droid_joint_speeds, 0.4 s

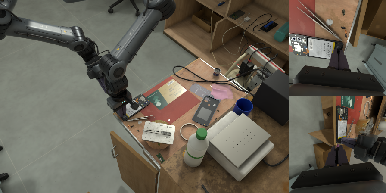R joints 93 19 -128 122 -35 -57 -130, 432 -20 831, 63 28 -72, 58 46 68, 11. L joints 87 1 -118 66 -63 9 3, 528 15 774, 0 1 -100, 42 -91 -1, 7. Torso joints 372. Camera 1137 -33 1696, -58 15 -80, 26 97 -1

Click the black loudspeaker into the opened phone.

[0.00, 0.00, 0.00, 0.00, 0.00, 0.00, 0.00, 1.00, -0.01, 0.00, 0.00, -0.01, 0.01, 0.00, 0.00, 0.96, 0.000]
